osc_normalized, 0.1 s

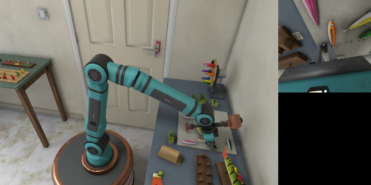R 756 -19 24, 34 1 -94, -3 100 0, 20. Base. Camera 518 -733 875, -18 77 -61, 97 22 0

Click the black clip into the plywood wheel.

[-0.001, -0.002, -0.001, 0.000, 0.000, 0.000, 1.00, 0.000, 0.000, 0.000]
